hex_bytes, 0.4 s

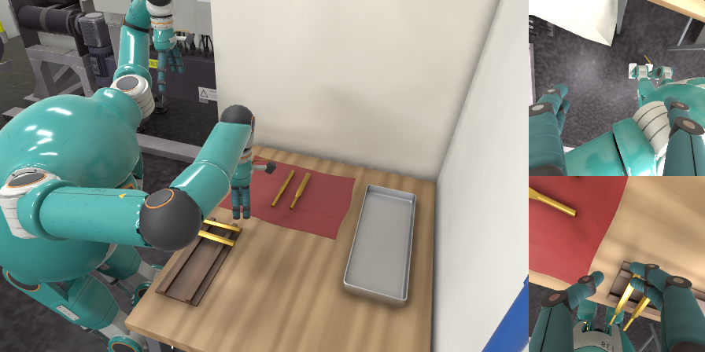R -51 638 721, 1 100 0, 9 0 -100, 35, tips 0 -27 146, 12 25 147, -12 25 146. L -274 472 1108, 0 100 -1, -12 -1 -99, 126, tips 0 75 145, 12 -74 147, -12 -74 147. Base. Camera 1583, 1 60 80, 100 -1 0

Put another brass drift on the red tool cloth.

5D5AA880280080DCF0B91800800800800800800800800800800800800800800800000800800800800800800800800800800800800
